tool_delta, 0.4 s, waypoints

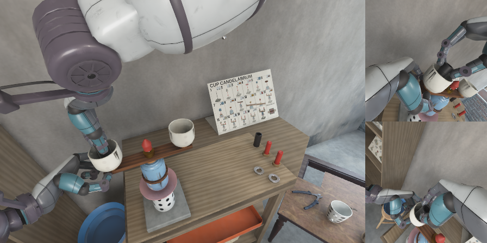R -229 258 293, -2 100 -2, -64 0 77, 22, tips 23 36 153, 34 79 154, 9 79 154. L -234 362 293, 88 37 31, 33 1 -94, 19, tips 24 -30 134, 25 -85 136, 9 -55 78. Camera 652, -6 59 80, 100 10 0

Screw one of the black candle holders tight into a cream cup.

R497501501498499559485t499506498i499495499m500496499 L500499500500500500485t500490497i502511496m500500500
